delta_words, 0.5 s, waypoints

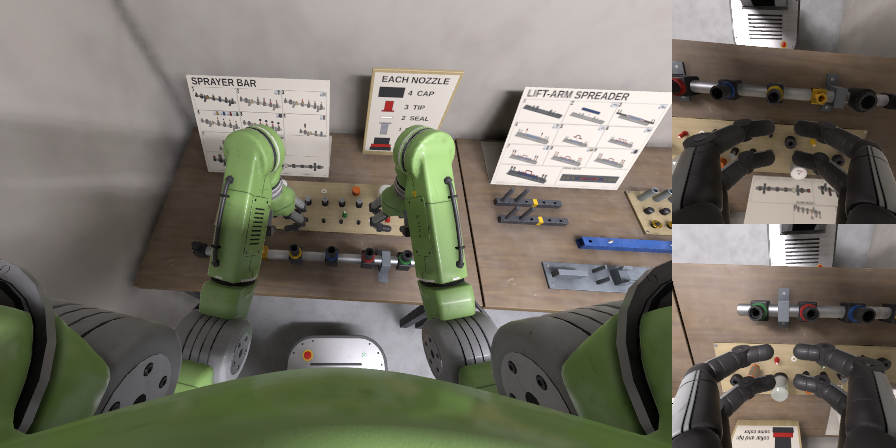R 139 608 307, 0 100 0, -100 0 1, 18, tips 18 -17 131, 18 17 131, -18 17 131, -18 -17 131. L -131 606 308, 0 100 0, -100 0 1, 18, tips 18 17 131, 18 -17 131, -18 -17 131, -18 17 131. Base. Head 0 63. Camera 805, 0 89 45, 100 0 0

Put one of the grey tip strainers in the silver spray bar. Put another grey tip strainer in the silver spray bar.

R near 1 tipaway 0 close 1t500499500i500500500m500500500r500500500 L near 1 tipaway 0 open 1t500500499i500500500m500500500r500500500 B569490475
